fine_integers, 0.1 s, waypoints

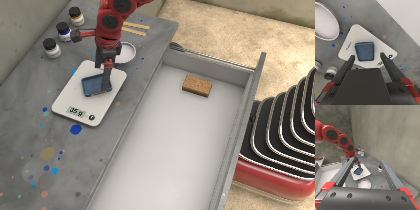R 625 66 505, 47 88 -7, 87 -48 -9, 80. L 658 352 283, 24 20 -95, -64 77 0, 80. Camera 274 779 983, 22 -47 -85, -93 -37 -3
62480,6616,50498,-16487,-8829,-14520,8000,65752,35248,28281,-9684,26733,1515,8000

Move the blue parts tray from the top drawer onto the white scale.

62414,6611,50482,-16500,-8836,-14532,8000,64790,34706,30587,-9562,26803,1542,8000
